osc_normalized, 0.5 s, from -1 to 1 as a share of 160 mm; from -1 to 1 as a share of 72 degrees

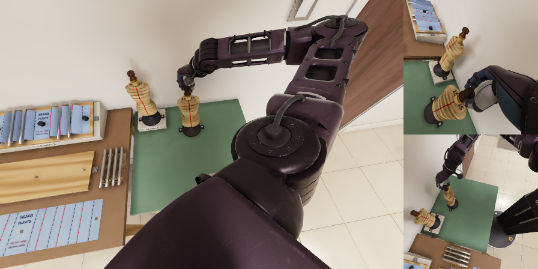R 429 -355 291, 0 5 -100, 100 -10 0, 18, tips 7 23 104, 21 52 105, 6 56 105, -9 35 47, -18 35 43. Base. Head -49 61. Camera 93 -53 739, 32 -37 -87, -76 -65 0

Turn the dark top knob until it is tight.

[0.005, -0.001, -0.001, 0.009, -0.001, -0.065, 0.91, 0.022, -0.038, 0.026, 0.000, 0.013, 0.003, -0.001, 0.015, 0.010, 0.000, 0.000, 0.000, 0.000, 0.000, 0.000, 0.000, 0.000, 0.000, 0.000, 0.000]
